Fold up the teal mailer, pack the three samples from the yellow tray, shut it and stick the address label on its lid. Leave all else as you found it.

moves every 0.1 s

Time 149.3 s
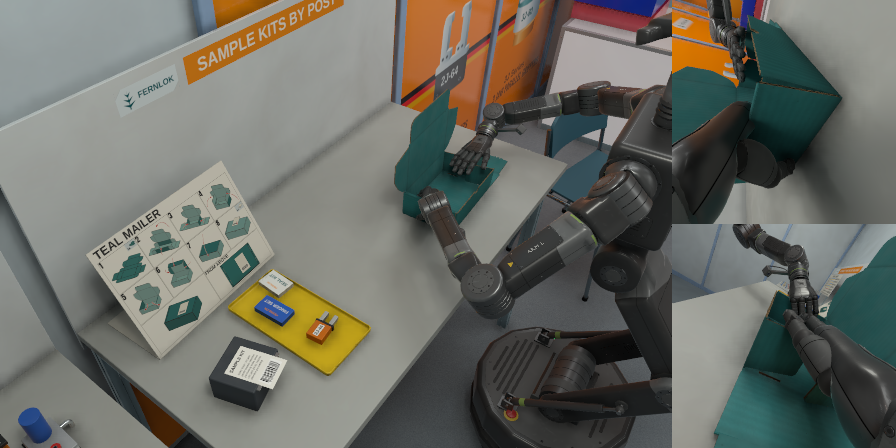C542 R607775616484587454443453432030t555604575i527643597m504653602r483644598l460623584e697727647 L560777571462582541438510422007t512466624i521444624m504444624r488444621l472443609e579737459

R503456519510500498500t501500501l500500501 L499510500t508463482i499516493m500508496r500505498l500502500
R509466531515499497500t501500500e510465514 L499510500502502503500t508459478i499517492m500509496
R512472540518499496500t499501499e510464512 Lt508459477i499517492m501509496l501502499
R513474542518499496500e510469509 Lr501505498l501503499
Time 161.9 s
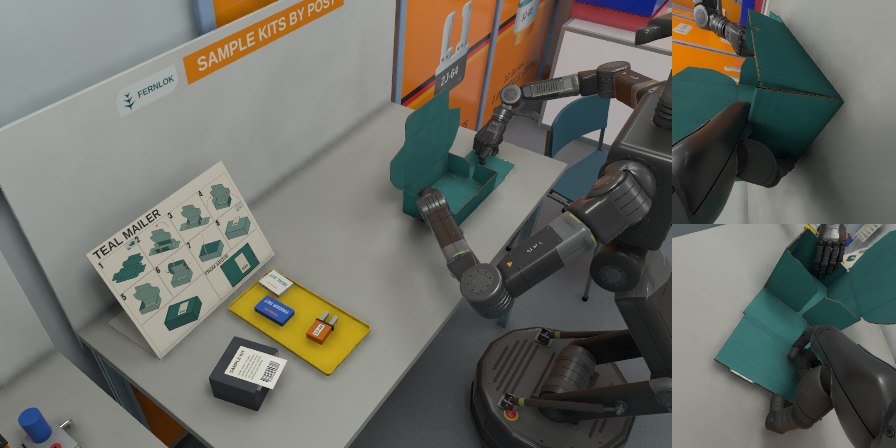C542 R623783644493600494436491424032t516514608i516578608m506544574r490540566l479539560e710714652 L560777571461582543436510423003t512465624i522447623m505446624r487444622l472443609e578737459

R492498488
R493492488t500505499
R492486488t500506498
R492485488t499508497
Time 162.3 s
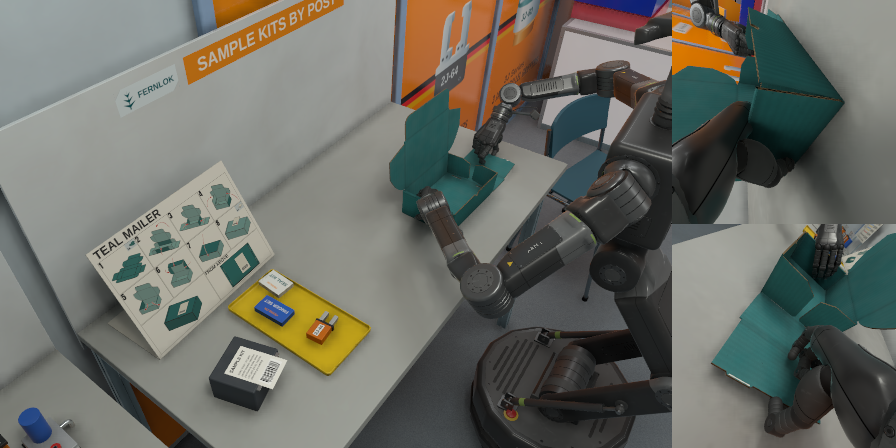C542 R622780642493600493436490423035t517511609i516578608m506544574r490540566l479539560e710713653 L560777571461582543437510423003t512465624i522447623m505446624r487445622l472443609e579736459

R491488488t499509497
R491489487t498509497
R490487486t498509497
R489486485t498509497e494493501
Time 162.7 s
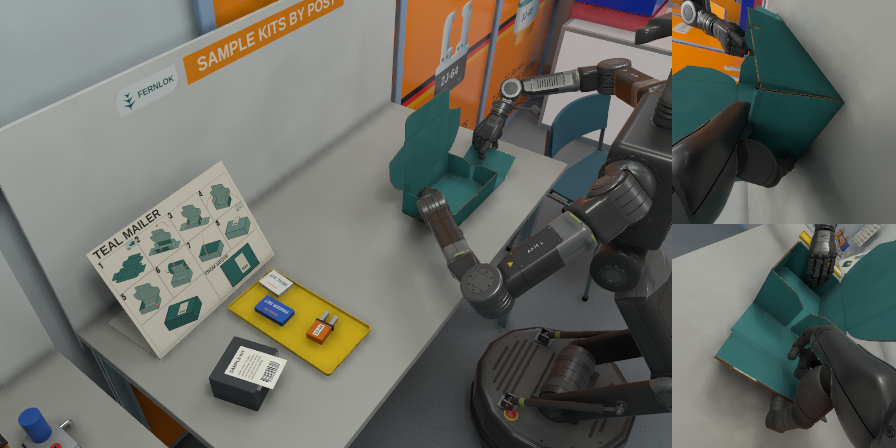C542 R620775639493599492437490423028t516518606i516578608m506544574r490540566l479539560e709712653 L560777571461582543436510423003t512465624i522447623m505446624r487444622l472443609e579737459

R492483493t499503499
R494480493t500500499
R493478491t500499501
R488477486t500498501
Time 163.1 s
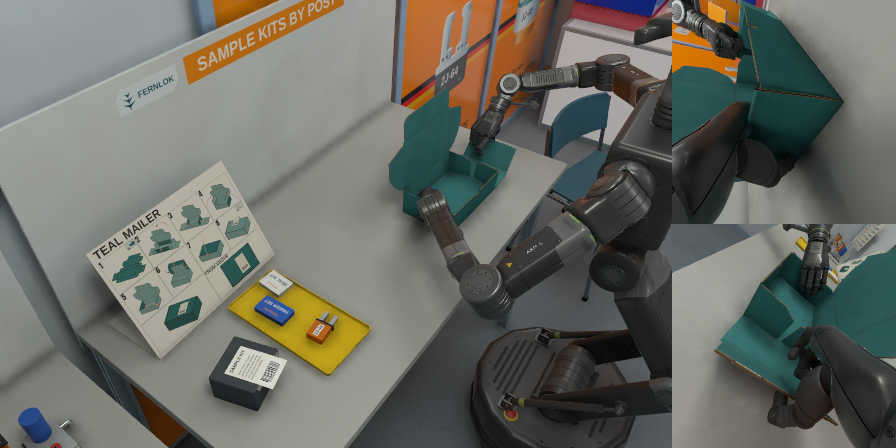C542 R617768635493599492437489423026t515520605i516578608m506544574r490540566l479539560e707709654 L560778571461581543436510424003t512464623i522447623m505445624r487444622l472443609e579737459

R484477481t501497501
R481478475
R479480472t501498500
R478484471e478491498
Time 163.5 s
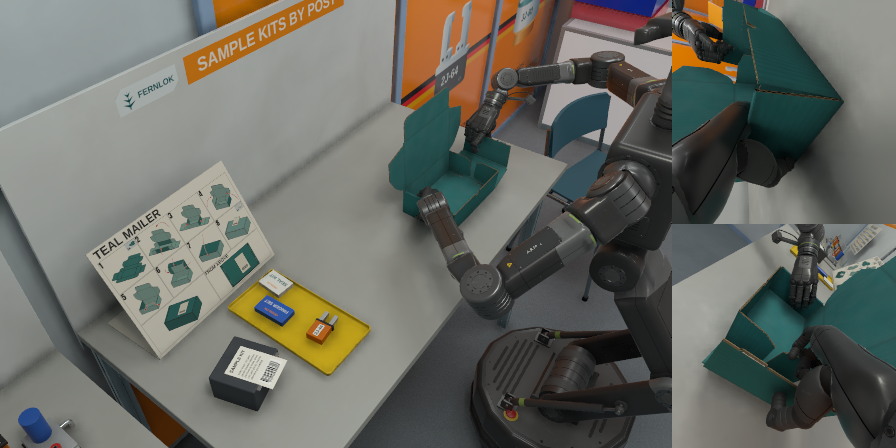C542 R609759627493599492437490423029t516517607i516578608m506544574r490540566l479539560e701706654 L560778571461581543436510423003t512464623i522447623m505446624r487445622l472443609e579737459

R478488470t500499500
R478493471t500499500
R482496475
R499500499
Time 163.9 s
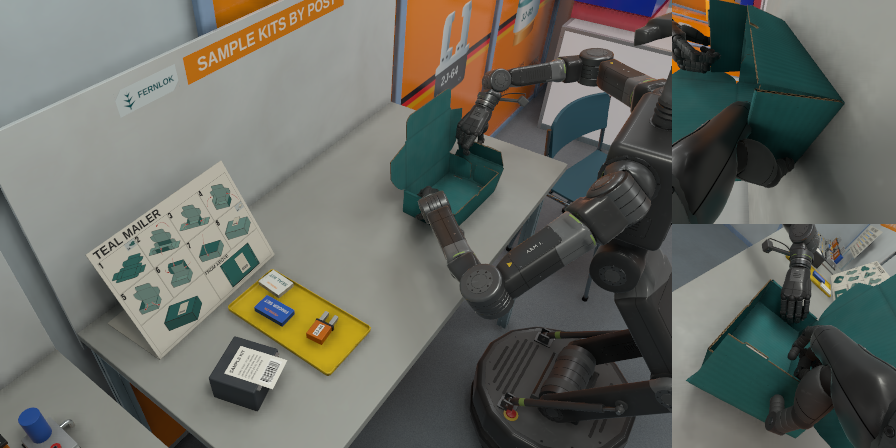C542 R601754616493600493437490423033t516513608i516578608m506544574r490541568l479539560e692704653 L560778571460581542437509423003t512465624i522447623m505446623r487444622l472443609e579737459

R519503525t500503499
R530505541499501500500t500504499e535502507
R531503542e535499506
R527497537t499502499e529497504
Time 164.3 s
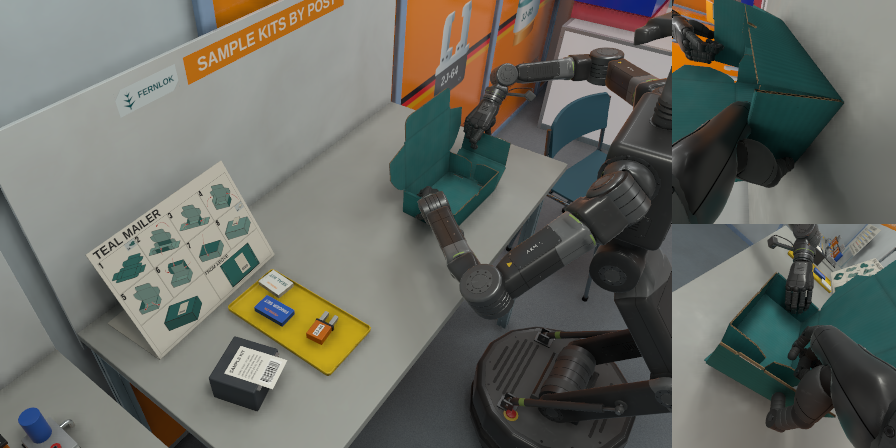C542 R610755628493599492437490423029t516517607i516578608m506544574r490540566l479539560e703704654 L560778571461581543437510423003t512464623i522447623m505446624r487444622l472443609e579737459

R522492531t499500500e523495503
R513491519t500499500
hold
hold
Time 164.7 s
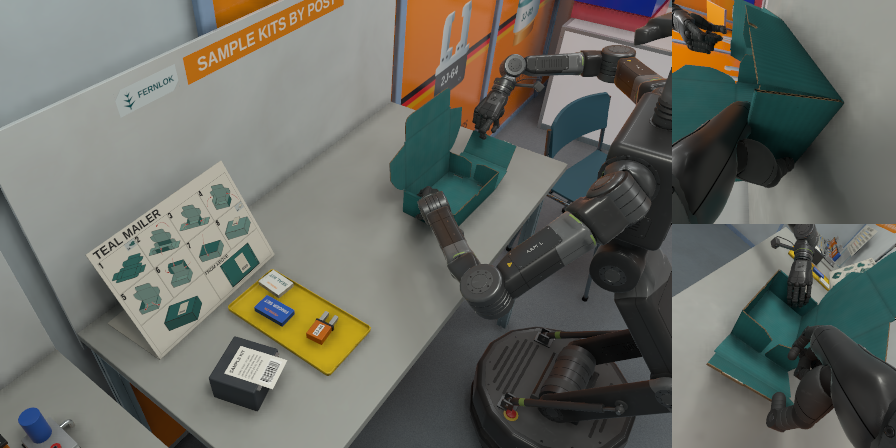C542 R617753636493599492437489423030t516516607i516578608m506544574r490540566l479539560e709702655 L560778571461581543437510423003t512464623i522447623m505446624r487444622l472443609e579737459

hold
hold
Rt500499501i500501502m500500501
Rt501495508i500506510m499501512r500499505l500499501
Rt503487515i501517516m498509532r499501525l501497513
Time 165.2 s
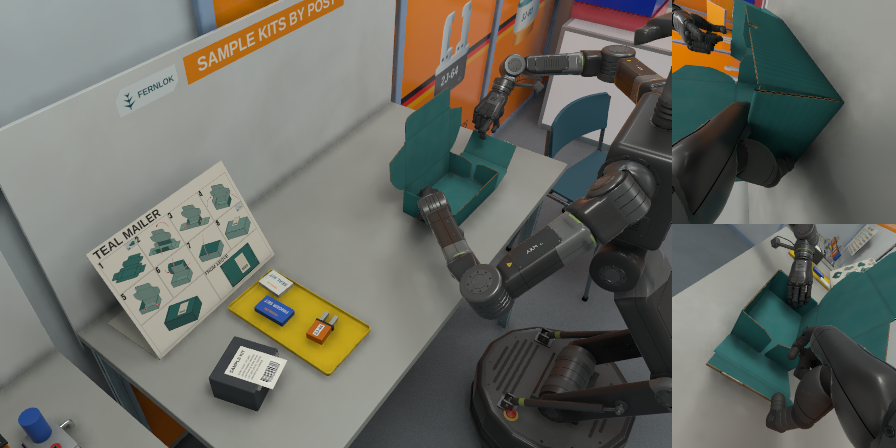C542 R617753636493599492437490423032t516515609i516580611m506543577r490540567l479539560e709702655 L560778571461581543437510423003t512464623i522447623m505446624r487444622l472443609e579737459

Rt498478515i503522514m498537547r497526550l499509538
Rt498478509i504516507m498559538r496555550l494542547
Rt499485502i504507501m499553519r498564530l491563530
Rt500494499i503504499m501527502r500538508l494552507
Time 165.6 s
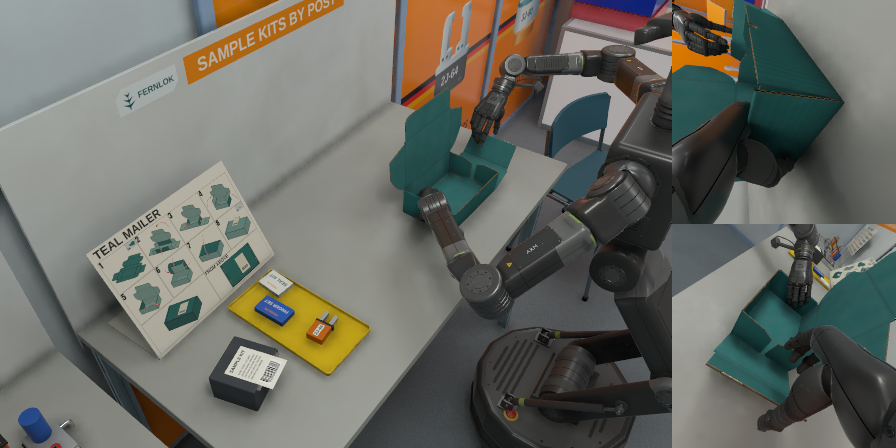C542 R617753636493599492437490423093t515491624i520602625m503596626r487587624l474574610e709702655 L560778571461581543437510423003t512464623i522447623m505446624r487444622l472443609e579737459

Rt500497499m501511499r501517498l499527495
Rr500507498l501509496
Rl501504498
Rl500504498
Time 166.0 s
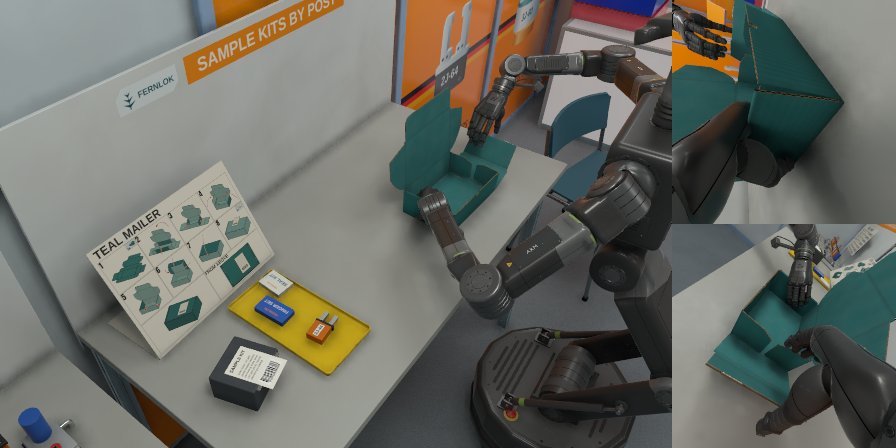C542 R617753636493599492437490423096t515488623i521606624m504606625r487605622l473600605e709702655 L560778571461581543437510423003t512464623i522447623m505446624r487444622l472443609e579737459

hold
Rr500501500
hold
hold
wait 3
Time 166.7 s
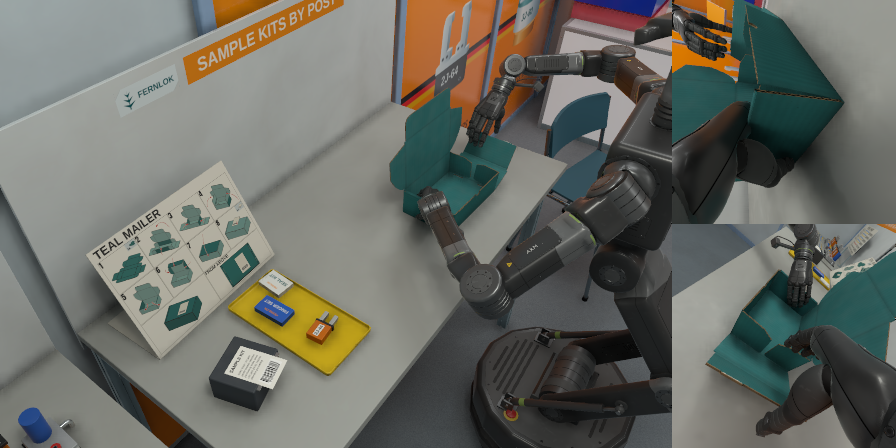C542 R617753636493599492437490423096t515488623i521606624m504606625r487607621l472604602e709702655 L560778571461581543437510423003t512464623i522447623m505446624r487444622l472443609e579737459

R509497512499500502500t500511501i500490501m500494500r500494500l500496502
R519494524498500504500t500517501i500484501m500489500r500488500l500491504
R525492531497501505500t500517501i500485501m500488500r500488500l500490505
R524494529497500504500t500512500i500488500m500488500r500488500l500490504
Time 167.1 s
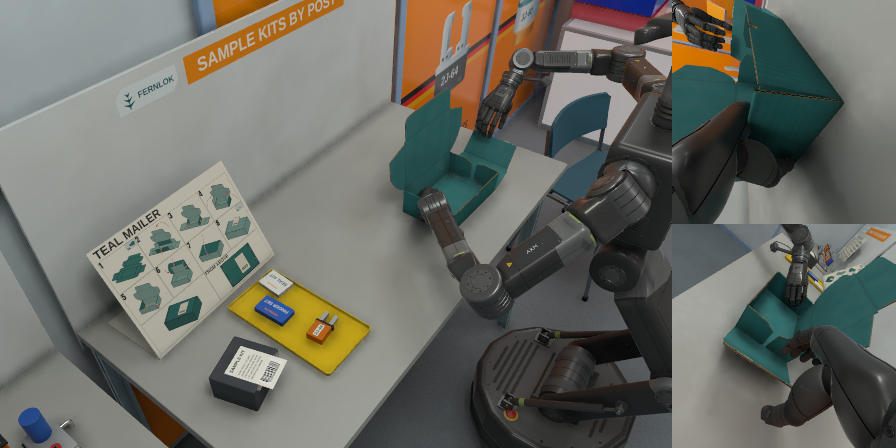C542 R625750644488599490437484424073t515504624i521590625m504595625r487595621l473593608e716703654 L560778571461581543437510423003t512465623i522447623m505446624r487444622l472443609e579737459

R523498529497500504500i500494500m500488500r500489500
R522506526497500504500t500506500i500497500m500499500r500493500l500495501
R516518519497501504500t500518499i500491500m500497500r500495500
R508530510497501504500t499500500i500499500m500497500e507507498
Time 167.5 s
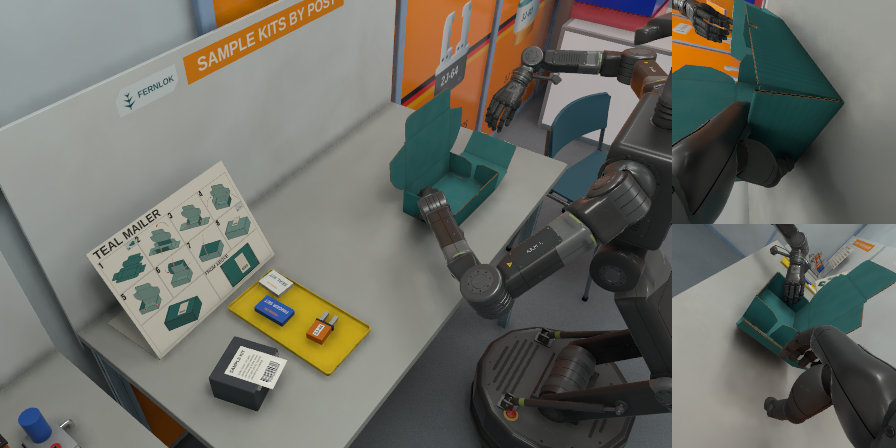C542 R633755653481597486438477425053t515517624i521581625m504589625r487586621l473587609e724704653 L560778571461581543437510423003t512464623i522447623m505446624r487444622l472443609e579737459

R502537503497500504500
R497536497497500504500
R485526482494500506500t500496500
R474514468491500508500
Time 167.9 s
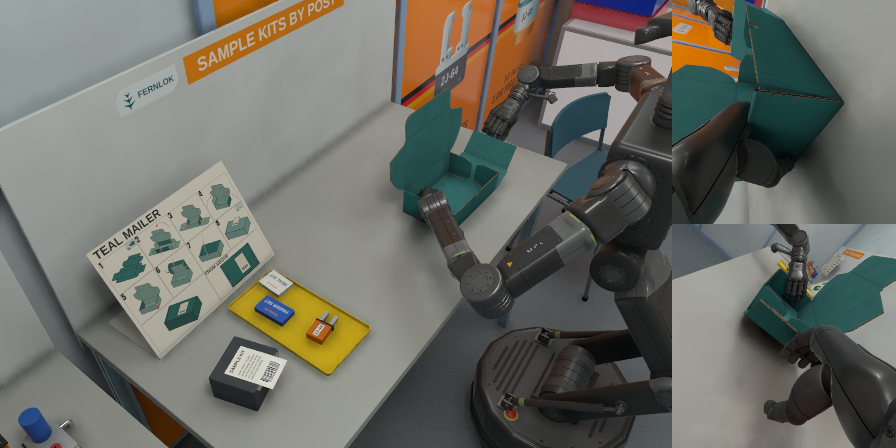C542 R629767649474594480440467427060t514509624i521584625m505585625r487585621l473587609e723710652 L560778572461581543437510423003t512465624i522447623m505446624r487444622l472443609e579737459

R475503469491499508500
R483496479492499507500m499500500
R487489485493500505500
R486485484494500504500e494499501
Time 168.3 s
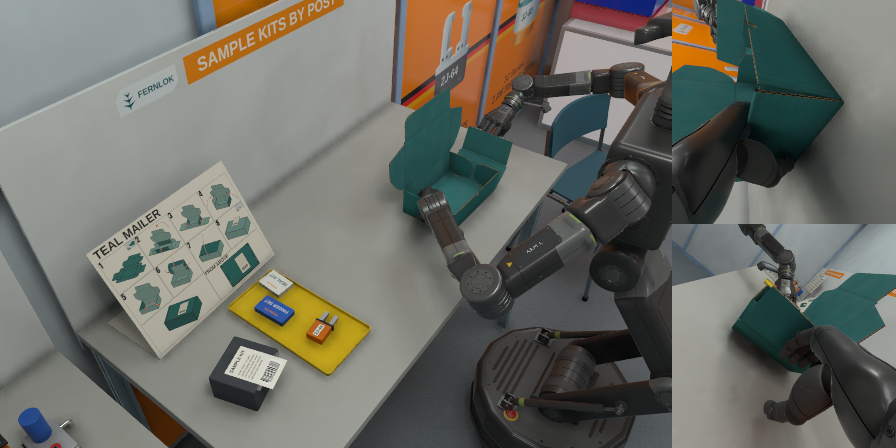C542 R622765640465589469444454431060t515509624i521584625m504584625r487585621l473587609e720715652 L560778571461581543437510423003t512464623i522447623m505446624r487444622l472443609e579737459

R481483479493499505500e491503500
R476484475492499507500e488514497
R472487470494499505500m500501500e485521494
R470490469
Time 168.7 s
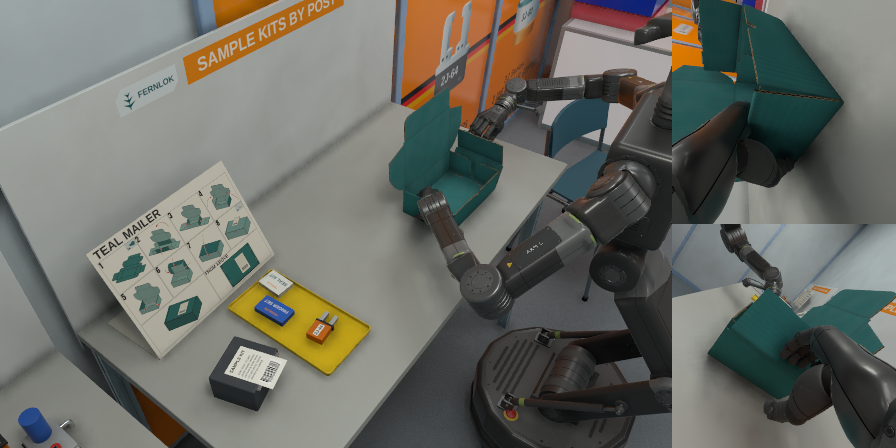C542 R611759630459583462449445434059t515509624i521583625m504584625r487585621l473587609e715719651 L560778571461581543436510423003t512464623i522447623m505446624r487444622l472443609e579737459

R471497469500500502500
R473503472502501503500
R475509474505501507500i500502500
R477511476508500509500t500503500i500499500m500497500r500497500l500497500
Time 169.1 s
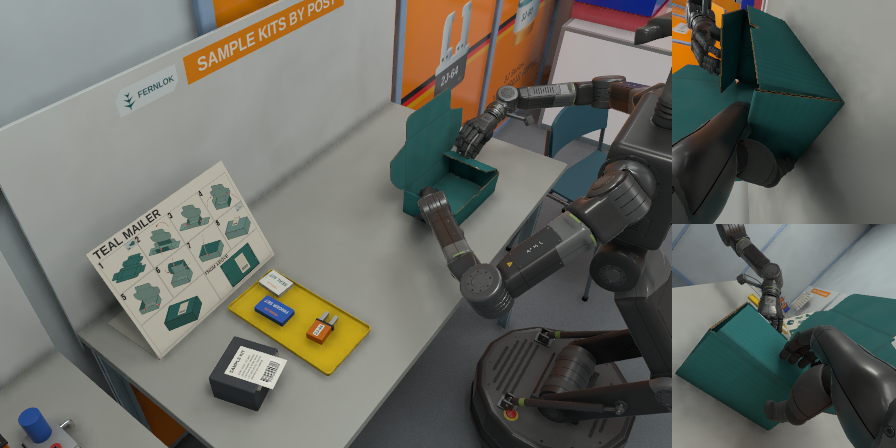C542 R600760619454582466452445432060t515509624i521583625m504585625r487585621l473587609e707723650 L560778572461581543437510423003t512465624i522447623m505446623r487444622l472443609e579737459

R485511483508500506500t501505500i500497500m500499500r500496500l500496500
R494507493506501500500t501515499i500491500m500497500r500493500l500494500
R500507499506502496500t502528496i499484499m500493499l500495500
R501510500507502493500t502526495r500495500l500496500
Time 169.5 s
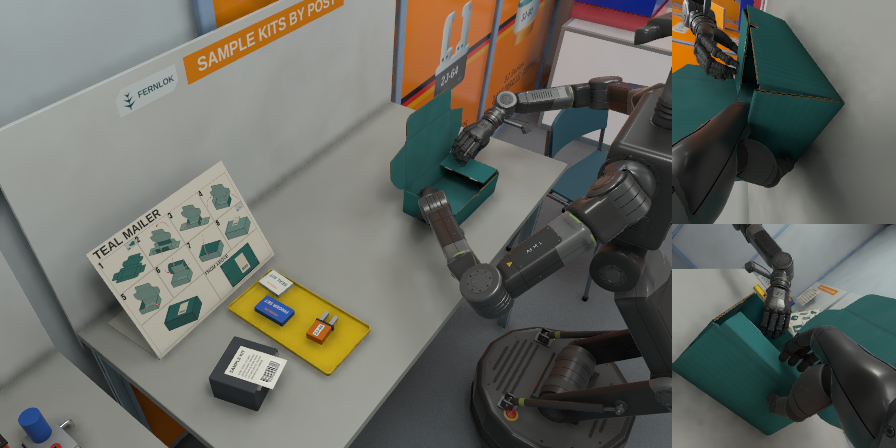C542 R598763617454585475451452427042t514521624i521576625m504579625r487578622l473580609e705724649 L560778572460581542437509423003t512465624i522447623m505446624r487444622l472443609e579737459

R499514498508502492500t502518497i500487498m500493499r500497500l500497500e493487504
R497517494510502492500t502508499i500494499r500494500l500494500e489486504
R496520492511502492500t503499501i500498500m500500501e487487503
R496521492511503492500t503497502i500501501
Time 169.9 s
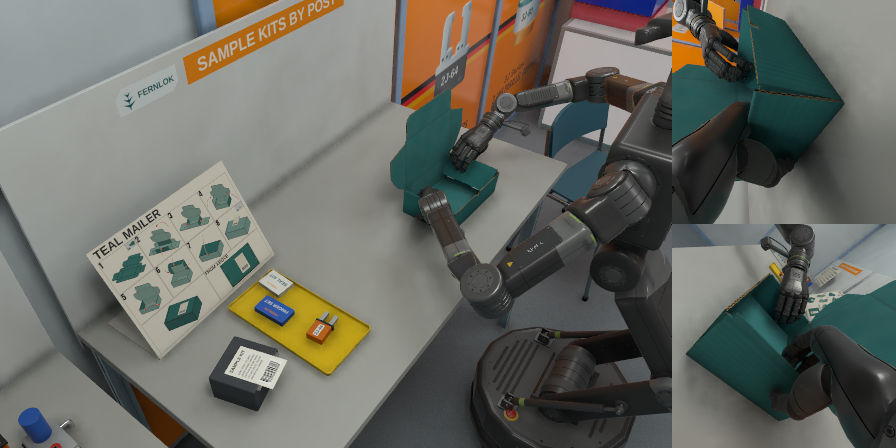C542 R598769617464592488444468424036t514522623i520571625m504575625r487572622l472574609e702718651 L560778572460581542437509423003t511465624i522447623m505446624r487444622l472443609e579737459

R496516495511503493500t503500500
R497509497512503494500t502504500
R497505499512503495500t501508499i500496500m500497500r500497500l500497500
R498504500511503495500t500506500i500497500
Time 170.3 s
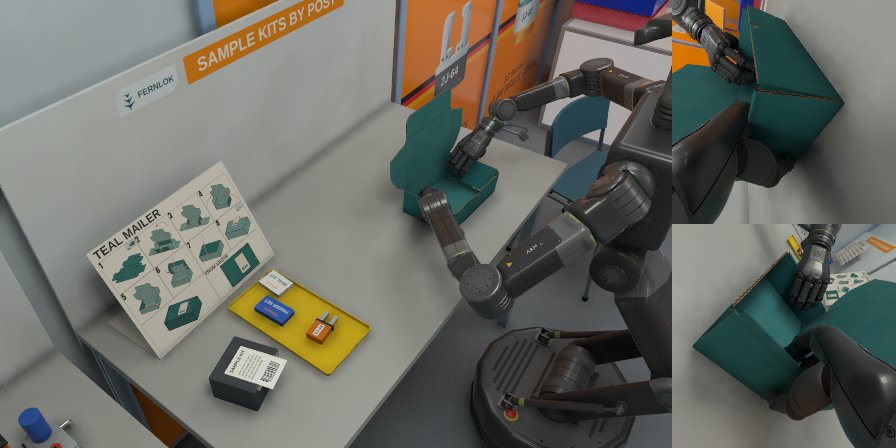C542 R597773617471596505438485423037t516521624i521572626m504575625r487570622l472572609e697712652 L560778572460581542437509423003t511465623i522447623m505446624r487444622l472443609e579737459

R498503500507501497500t500503500m500498500r500497500
Rt499501500i500500499
Rt499501500m500501500
Rt499500500i500501500
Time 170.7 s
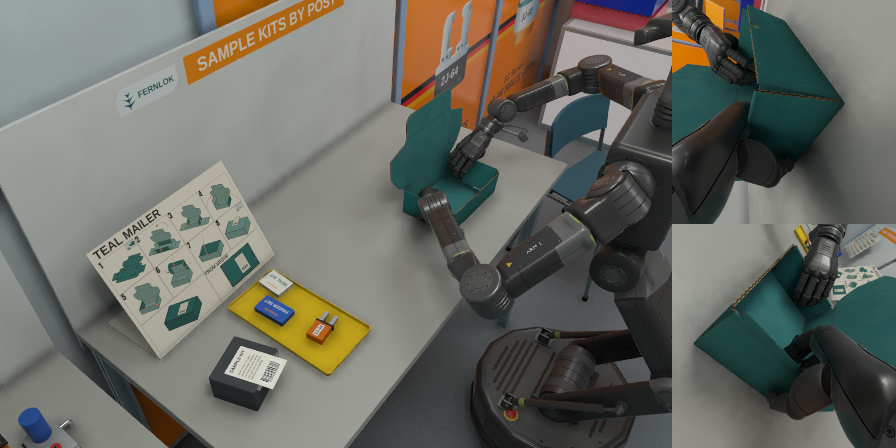C542 R597773617473596509438490423037t515521624i521572625m504574625r487568621l472571609e695709652 L560778572460581542437509423003t511465623i522447623m505446624r487444622l472443609e579737459

hold
hold
hold
R501501502504501505500t500504500i500497500
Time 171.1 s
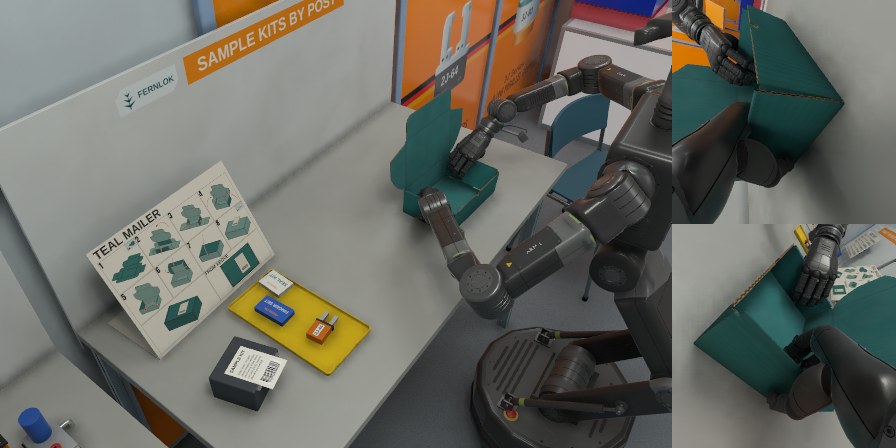C542 R597773617473596509438490423038t515520624i521573625m504574625r487568621l472571609e695709652 L560778572460581542437509423003t511465623i522447623m505446624r487444622l472443609e579737459

R504502504508501510500t501518496i500490498m500496499
R506503505511500513500t501522494i500487497m500495498
R505503504511500513500t502521494i500485497m500492499r500498500l500498500
R505503504510500513500i499483496m500494499r500497500l500496500
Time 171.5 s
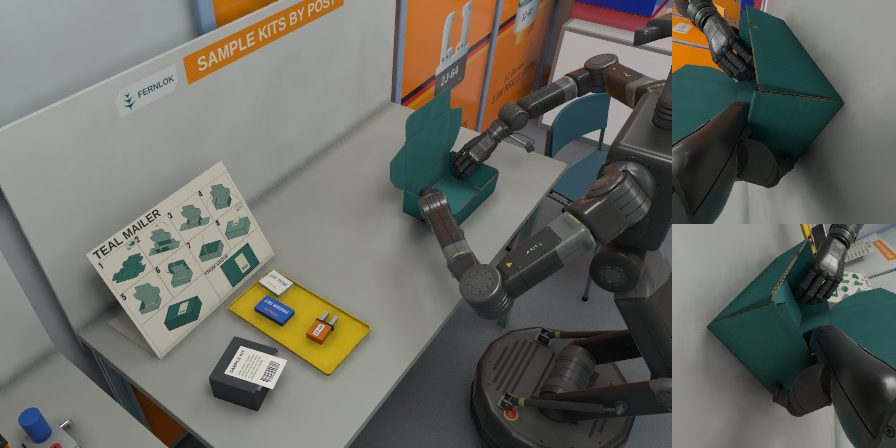C542 R599774619457587523439491422023t515532622i521571625m504569624r487567621l472570609e700709653 L560778572461581543437510423003t512464623i522447623m505445624r487444622l472443609e579737459

R505502504509500512500t502515495i499482495m501494499r500497500
R503501503506500508500t503515495i499481495m501493498r500497500l500496500
R501500502503500503500t503515495i499480494m501493498r500497500
Rt503515495m500493498
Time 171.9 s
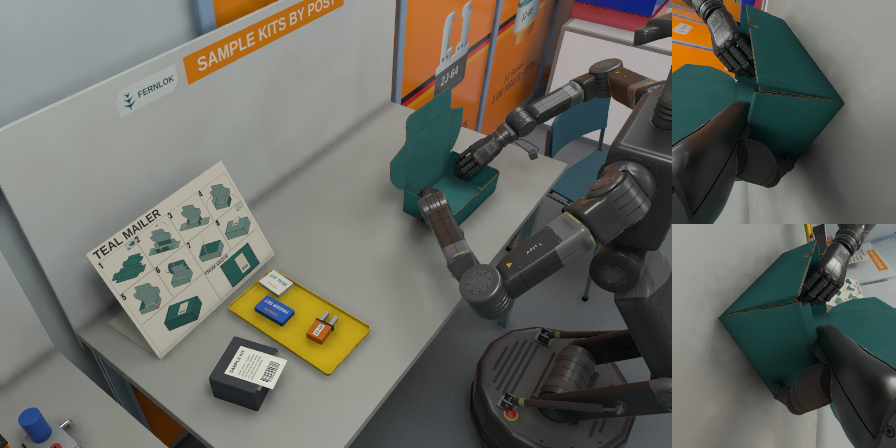C542 R600774619450582529440491421016t515536622i521567625m505566624r487564622l472566609e705713653 L560778572461581543437510423003t512464623i522447623m505445624r487444622l472443609e579737459

Rt503518494i499481494m500493498r500497500l500498500
R500500503t504519493i499480494m500493498
Rt504521492i499480494m500493498r501495498l500498500
Rt504522491i499479493m500492497r501494498l500498500
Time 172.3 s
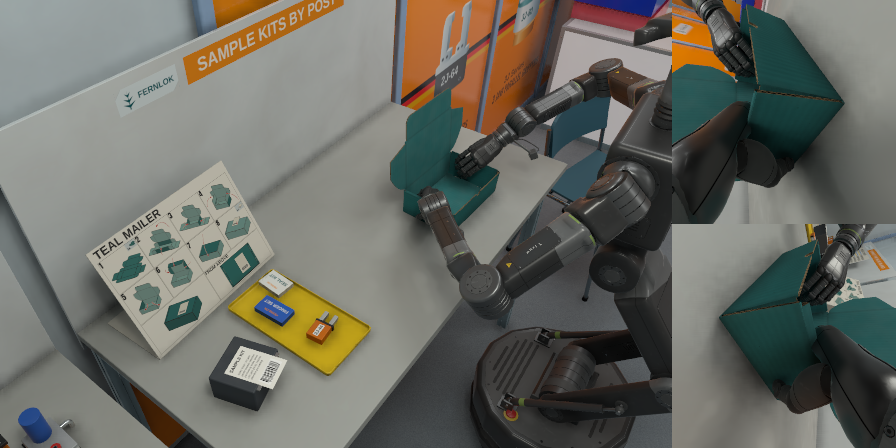C542 R600774619450582530440492421013t515537622i521565625m504564624r488563622l472564609e705713653 L560778572461581543437510423003t512464623i522447623m505445624r487444622l472443609e579737459

Rt504523490i499478492m500491497l500498500
Rt505524490i499478492r500496499l500498500
Rt505525489i499478492m500491497r500496499
Rt505527488i499477491m500491496r500496498l500498500
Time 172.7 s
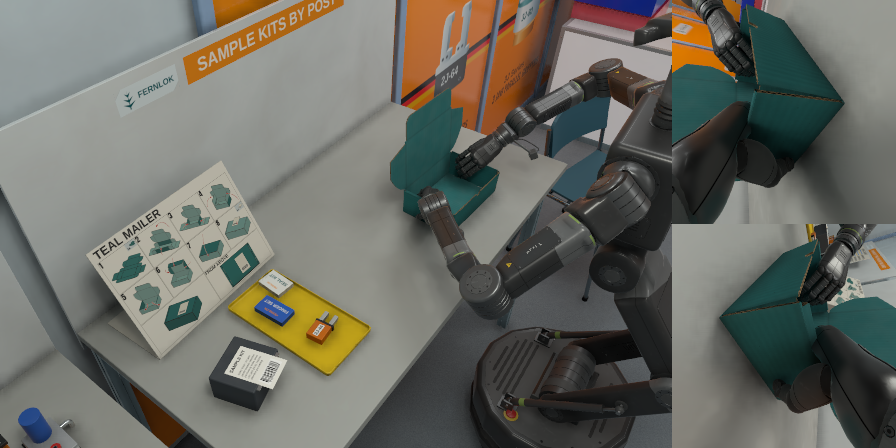C542 R600775619451582530439492421011t515537622i522563625m504563624r488562622l472561609e705713653 L560778572461581543437510423003t512464623i522447623m505445624r487444622l472443609e579737459

Rt505528487i499476491m500490496r500495498
Rt506529486i498476490
hold
Rt506530485i496476490m501490496l501499500
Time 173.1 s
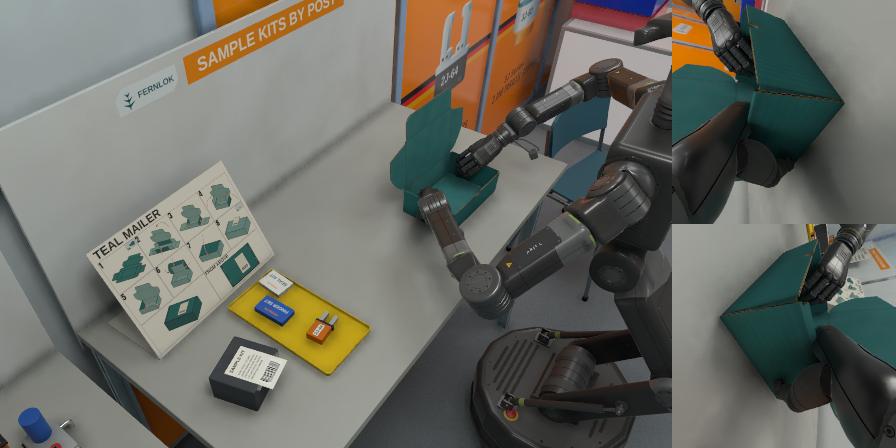C542 R600775619451582530439492421008t515538622i520561625m504561624r487561621l472560609e705713653 L560778572461581543437510423003t512464623i522447623m505445624r487444622l472443609e579737459

Rt506531484i499476489
R499500502
R500501501t506532483i497476489m500490495r501495499l500497499
R499502502
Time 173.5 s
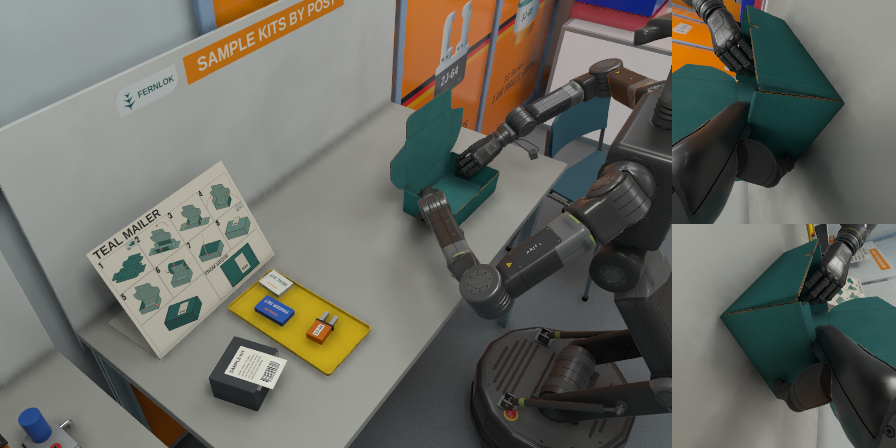C542 R600775620451582530439492421006t516539622i523560625m504560624r488560621l473559609e705713653 L560778572461581543437510423003t511464623i522447623m505445624r487444622l472443609e579737459

hold
R500501500
Ri493479490r500495498
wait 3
R500505499t503529485m500493497l500498500
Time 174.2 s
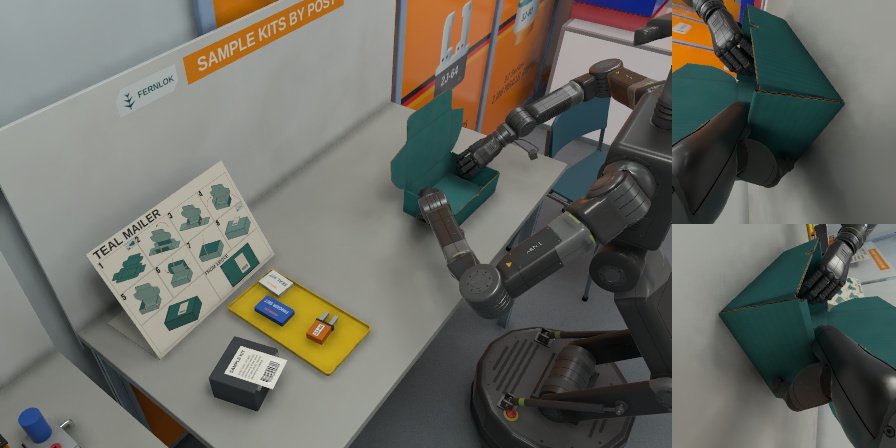C542 R600775620450581530439492421004t517539622i526558625m504559623r488558621l473559609e705713653 L560778572461581543437509423003t511464623i522447623m505445624r487444622l472443609e579737459

R500510499t502526487i494481490m500494497r501496499
R500515499t502524489i494482492m500495498
R500519500t503523490i496484492l501499499
R499521501t504525488i500487494m501497499r500497499l501500500
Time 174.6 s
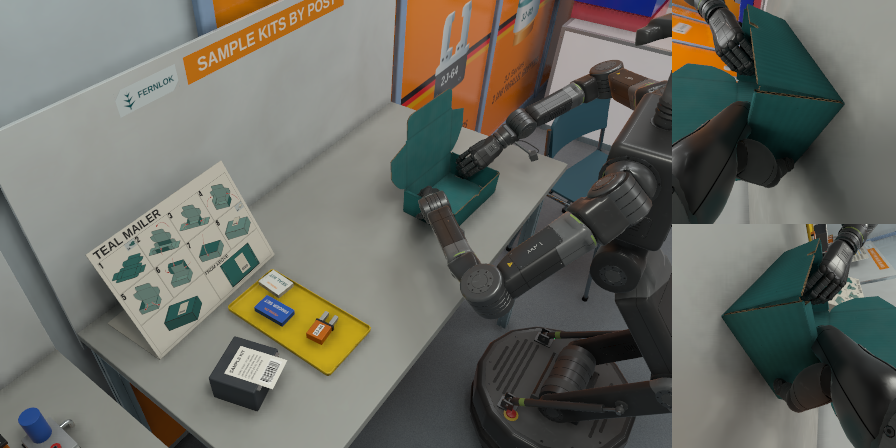C542 R600776620450581530439491421004t514539622i519556624m504558623r488558621l472559609e705714652 L560778572460581543437509423003t511464623i522447623m505445624r487444622l472443609e578737460

R499524501t505524489i501488495
R499524502t505524489
R499524502m500498499l500499500
Rt505524490i499489496
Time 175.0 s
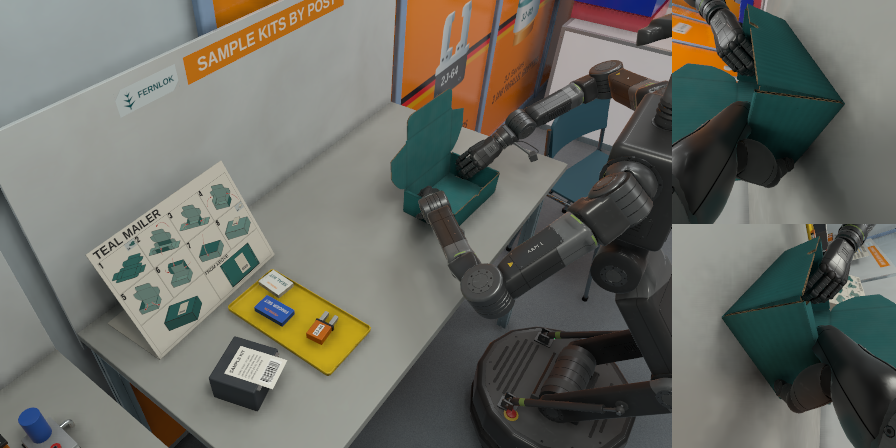C542 R600777619451582529438491422004t513538622i521556624m505557623r488557621l473559609e705714652 L560778572460581543437509423003t511464623i522447623m505445624r487444622l472443609e578737460

hold
Rt506524490
hold
hold
R498511502t508532483i500485492m500496498r500497499e499502499 L501501500
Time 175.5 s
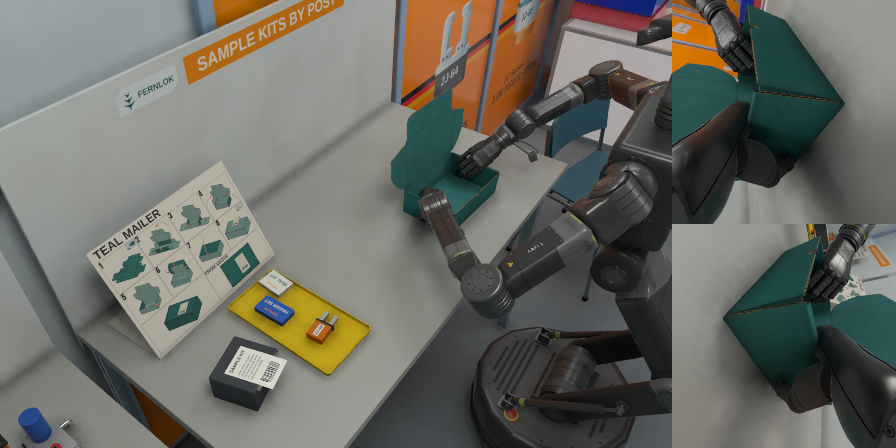C542 R600777619451582529438491422004t512537622i520556624m504557623r488557621l473559609e704714652 L560778572460581543437509423003t511464623i522447623m505445624r487444622l472443609e578737460

R497503502t506526488i500488495m500497499 L503494501t507468486i498512495m500507497r501505498l501502499
R497501501t502509497i500495498m500499499r500499500 L502493502t502488496i499504498m500502499r500502499l500501500
Rt499499500i499500500m500501500r500501500l500501500 L502494502t499500500i501500500m500499500r500499500l500499500
Rt499498500i499501500m500501500l500502500 Lt500500499i501498500m500498500r500498500l499498500
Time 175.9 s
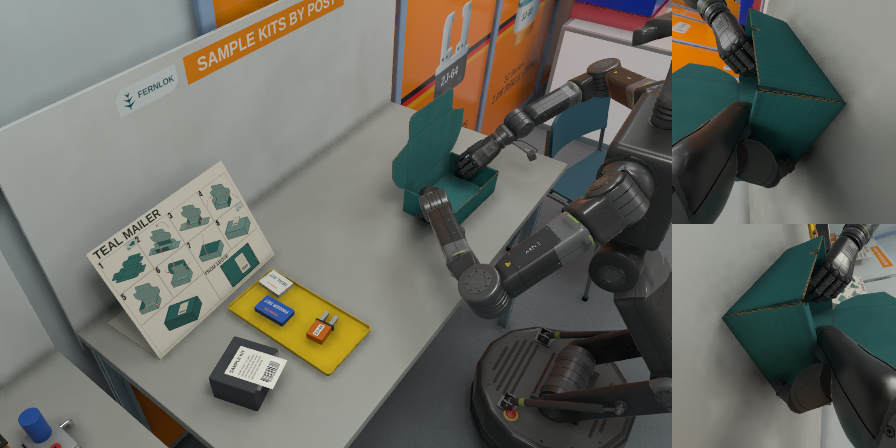C542 R599777620451582529439492421006t512537622i520557624m504558623r487558621l473559609e704713653 L561776572460582542437509423006t512467624i521447623m505445624r487444622l473442609e578736459

Rt500498500i500502500m500502500r500502500l500503500 Lt500500499i501497500m500497500r500497500l500497500
Rt500498500i500502500m500503500r500503500l500503500 Lt500500499i500497500m500497500r500497500l500497500
Rt500494500i500506500m500507500r500508500l500507500 Lt500503499i500493500m500494500r500493500l500493500
Rt502487502i500511501m500511502r500511500l499512500 Lt502509500i500486502m500488501r500490500l500491500
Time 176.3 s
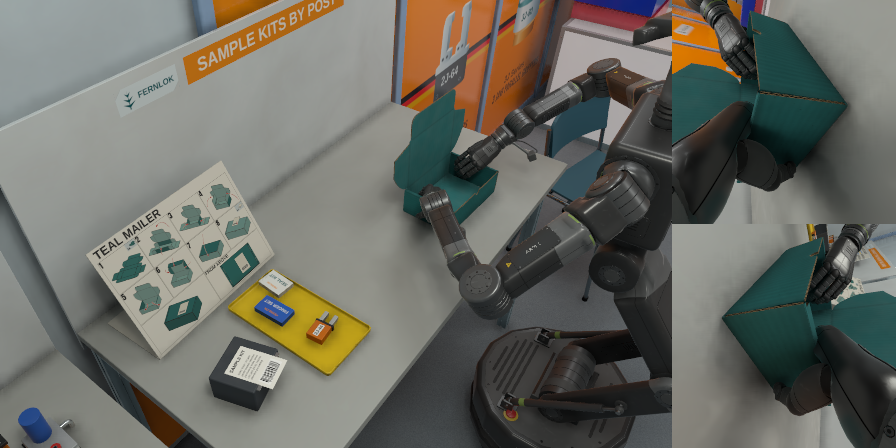C542 R599777620451582529439491421013t512533622i520560624m504561623r487561621l473563609e704713653 L561776572460581544437510423013t511471624i522443623m505441624r487440622l473438609e579736459

Ri501511501r500511500l499512500 Lt503511500i500486502m499487501r500490500l499487500
Ri501508501m500506502 Lt503508500r500491500l500490500
Rt501497501m500503501 Lt502502501l500494500
Rr500501501 Li499498500
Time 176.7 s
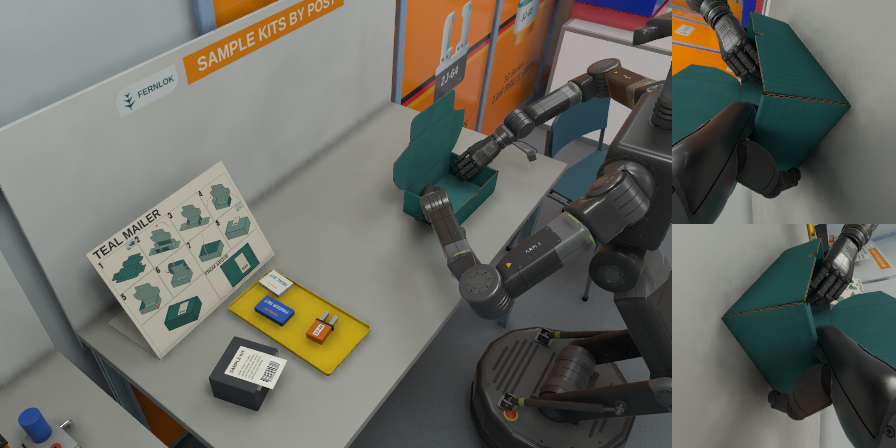C542 R599777619451582529439492421034t514522624i521571625m504571625r487572621l472575609e704713653 L561776572460581544436510423036t515480624i522429625m504429625r487428622l472426609e579736459

R501498501t501500500i500501500 L500496500
R501479501 L500478499t500499500m500499501
R502458501 L501458498
R507448499499502502500 L503451493501498499500
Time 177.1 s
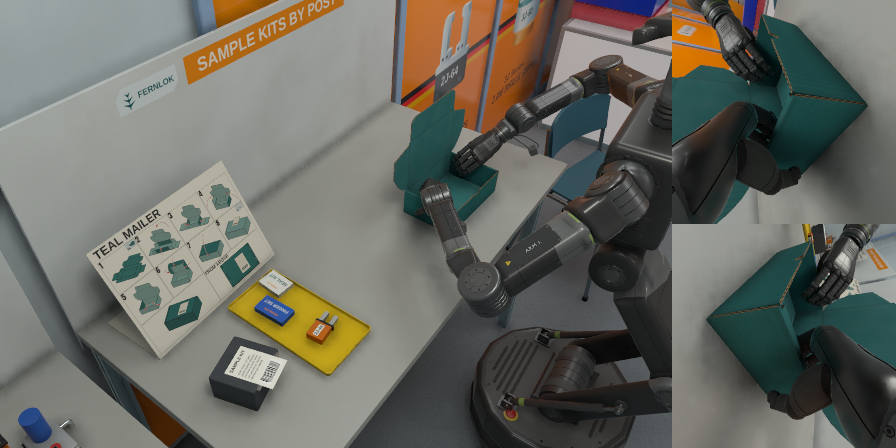C542 R599769620450582530439492421035t515522624i521572625m504572625r487573622l472575609e706709654 L561768572460581544436510423036t515479625i521428625m504428625r487428622l472425609e577734458

R514453497497505501500 L504456489502495497500
R517463496494510501500 L505466486503490494500
R516469496491515501500t500497500i500503500m500503500r500503500l500503500 L505473487504486492500t500503500i500497500m500498500r500497500l500497500
R515474498489517501500t500491500i500509500m500509500r500509500l500508500 L505477487504484491500t500508500i500492500m500492500r500492500l500492500
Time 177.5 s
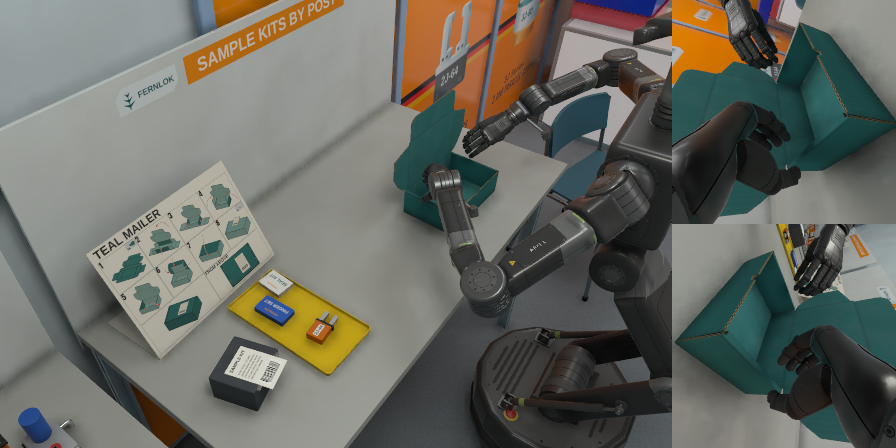C542 R605753618453583530430485430036t515521624i521572625m504572625r487573622l472575609e714705654 L562753567461582542448517417037t515479625i521428625m504427626r487427622l472425609e576728452

R514473499489517502500t500486500i500514500m500514500r500514500l500513500 L504477488505483491500t500513500i500486500m500487500r500487500l500487500
R511473502490517502500t500487500i500513500m500513500r500513500l501510500 L502477488505483492500t500513500i500487500m500487500r500487500l500487499
R508472504490518502500 L501476490505484492500
R504471507489518501500l500503499 L499475491505484491500
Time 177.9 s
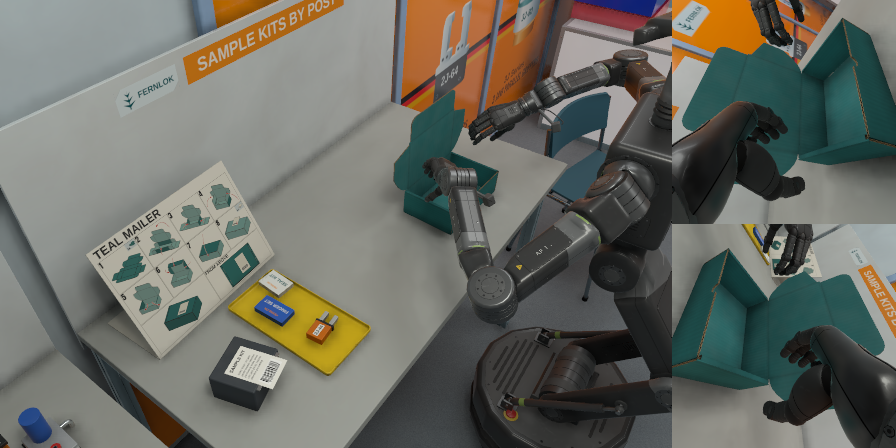C542 R610742619457586528416473452065t515507624i521587625m504587625r487588622l473588609e720706654 L563744562462584538471528408064t515493625i521413625m504413626r487413622l472410609e578726447

R501472510489517501500e503492501 L497476493504483491500
R497473513490517501500 L495476495504483491500
R495474513490517502500 L494475497505484491500
R494474513490517502500 L493475498505484491500
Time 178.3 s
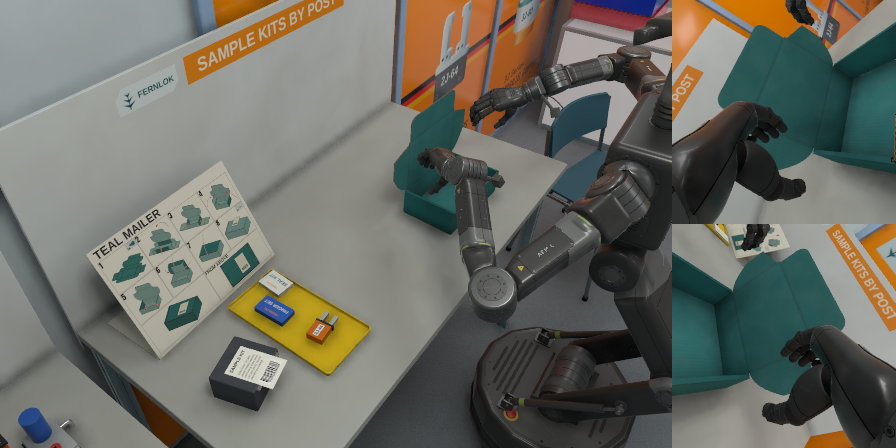C542 R610731623461589525409466479067t515506624i521588625m504588625r487588622l472591609e720703654 L561734560465587534497536407067t515494625i521412625m504412626r487412622l472409609e578725447

R494474514490517502500 L492475499505484491500
R493473515490517501500 L492474500505484492500
R493474514490517501500 L492475500504484492500e491496515
R494474514490517501500 L492475500504483492500
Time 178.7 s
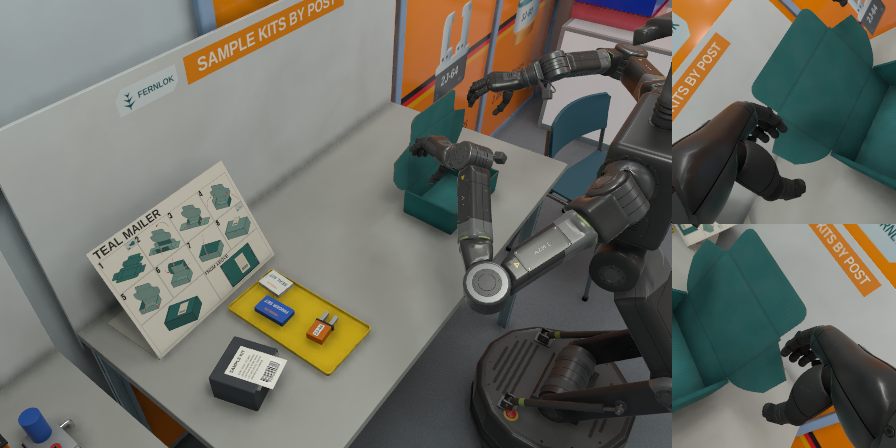C542 R607721629464591521408462507067t515506624i521588625m504588625r487588622l472591609e716701655 L558724560468589532523540411067t515494625i521412625m504412626r487412622l472409609e575725452

R494474514490517502500 L491475499504483491500
R494473514490517502500 L491475500505483491500
R495475513491516502500 L492475500505484492500
R497483508494510501500 L492475500505484492500
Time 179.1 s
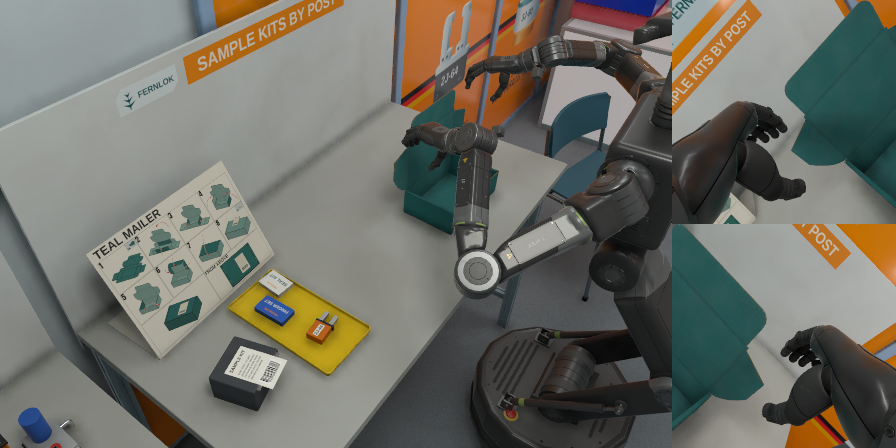C542 R605710635465592516414462533067t515506624i521588625m504588625r487588622l472591609e710698655 L554714560473591530548540422067t515494625i521412625m504412626r487412622l472409609e571723460

R499493503498504500500 L492476499504485492500
R501499500 L495484499502490495500
hold
L501499499500499500500
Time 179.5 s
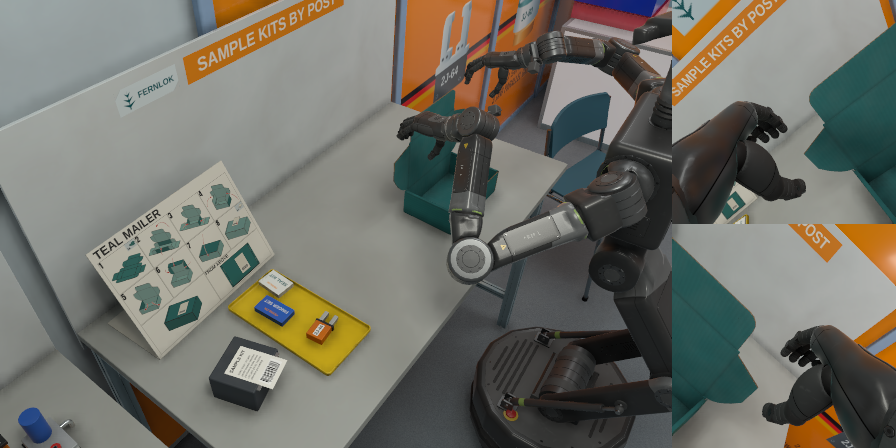C542 R605709636466593515415463537067t515506624i521588625m504588625r487588622l472591609e709698655 L552708560476592530562538431067t515494625i521412625m504412626r487412622l472409609e569721466

hold
hold
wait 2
R502499499 L500500499
hold
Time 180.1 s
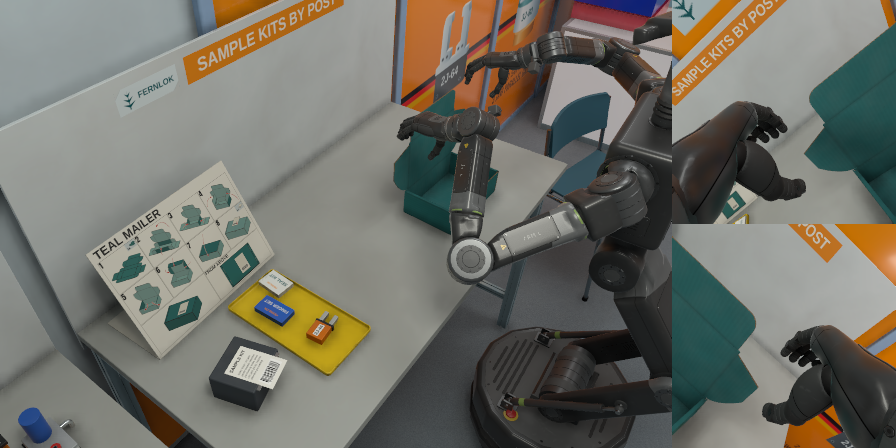C542 R605709636466593515415463537067t515506624i521588625m504588625r487588622l472591609e709698655 L552708560475592530562539432067t515494625i521412625m504412626r487412622l472409609e569721466

hold
hold
R501496499 L501496499
R501488499e495506498 L501489499e501495503
